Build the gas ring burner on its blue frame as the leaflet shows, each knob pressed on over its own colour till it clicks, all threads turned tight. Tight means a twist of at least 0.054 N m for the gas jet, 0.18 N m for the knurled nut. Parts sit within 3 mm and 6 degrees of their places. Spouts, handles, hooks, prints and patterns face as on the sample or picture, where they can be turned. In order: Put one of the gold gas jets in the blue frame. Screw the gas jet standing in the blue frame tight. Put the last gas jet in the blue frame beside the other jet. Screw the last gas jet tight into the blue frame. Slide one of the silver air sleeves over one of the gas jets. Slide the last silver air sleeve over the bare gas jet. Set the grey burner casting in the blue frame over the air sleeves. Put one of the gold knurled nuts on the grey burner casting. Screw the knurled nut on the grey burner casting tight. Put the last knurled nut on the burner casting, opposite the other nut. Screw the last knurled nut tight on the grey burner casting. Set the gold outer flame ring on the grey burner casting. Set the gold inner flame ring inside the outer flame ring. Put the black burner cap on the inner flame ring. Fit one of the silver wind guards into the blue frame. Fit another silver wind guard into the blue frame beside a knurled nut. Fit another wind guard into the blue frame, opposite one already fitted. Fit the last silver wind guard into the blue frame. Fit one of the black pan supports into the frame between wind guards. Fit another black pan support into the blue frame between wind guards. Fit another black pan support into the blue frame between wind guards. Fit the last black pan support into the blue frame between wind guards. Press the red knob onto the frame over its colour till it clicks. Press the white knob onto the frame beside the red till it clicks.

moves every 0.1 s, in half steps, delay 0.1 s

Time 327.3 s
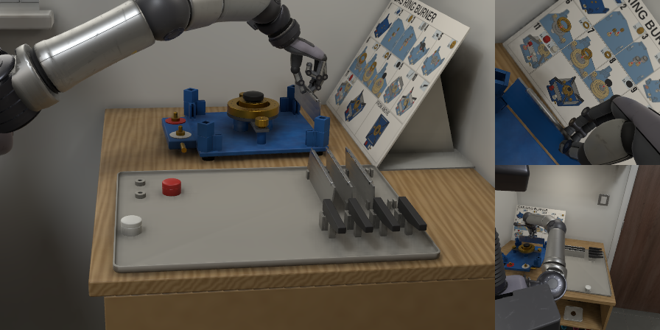C521 R533612652503600503597496524002t513531604i519546605m506546605r492536547e467562582

R498510501
hold
R496502500
hold
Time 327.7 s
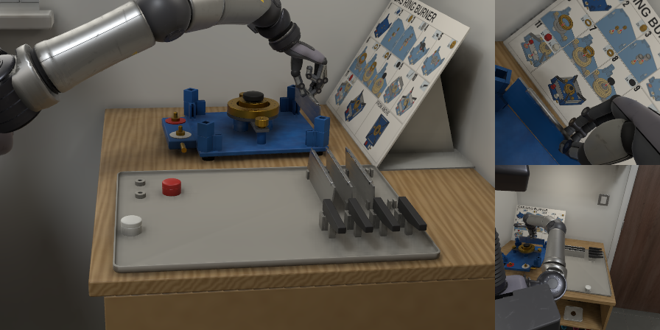C521 R533614652503600503597496524002t513531604i520546605m506546605r492536547e468563582

hold
hold
R498508501
R496520500499498498500t499511496i499495498
R496528500
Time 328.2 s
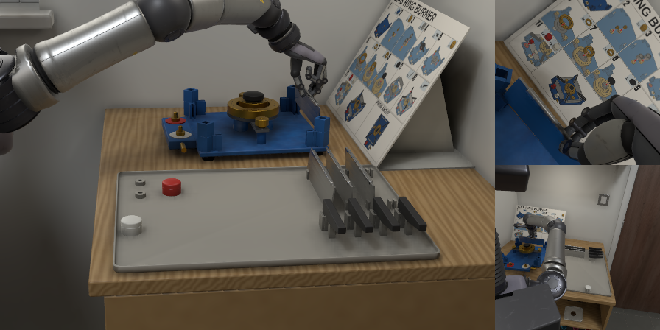C521 R533615652503600504597496524002t513531604i520546605m506546605r492536547e468563582

R496530500
R498522501
R498514501
hold
